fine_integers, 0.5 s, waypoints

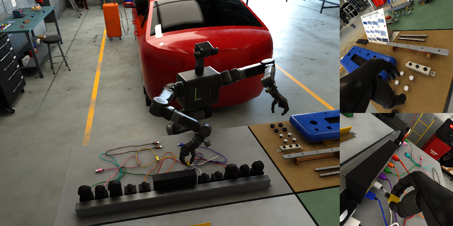R 516 -348 120, 12 -6 -99, -22 -97 3, 12, tips 15 31 124, 23 58 125, 7 58 125, -10 42 56, -22 41 51. L 439 366 219, 8 -10 -99, -77 -63 0, 44, tips 15 -17 125, 23 -76 126, 7 -76 125, -10 -40 66, -21 -39 59. Base. Camera 1498 -851 1191, -77 32 -55, 40 92 -3
51582,-34791,12032,30718,-3413,1953,1228,1470,3054,12420,2291,5810,12508,708,5753,12526,-1007,4242,5618,-2177,4149,5117,43928,36561,21912,27824,-13164,1830,4423,1504,-1701,12466,2335,-7620,12571,654,-7629,12543,-967,-4012,6611,-2113,-3901,5942,0,0,0

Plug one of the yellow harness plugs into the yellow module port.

53781,-35570,10091,30752,-3145,1944,59,1725,5693,11422,2162,4604,12015,508,4353,11825,-1056,4196,5672,-2122,4092,5183,43834,36533,21967,27815,-13161,1843,4443,1506,-1635,12447,2333,-7605,12569,653,-7647,12548,-973,-4007,6569,-2089,-3898,5944,10,-5,1
